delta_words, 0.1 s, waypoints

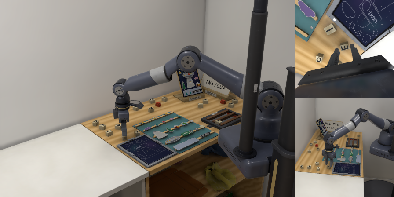R -125 802 1487, 1 100 0, 15 0 -99, 37. Base. Camera 844, -1 39 92, 100 1 0

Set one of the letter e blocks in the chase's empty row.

R down 15 tipaway 0 B500500500
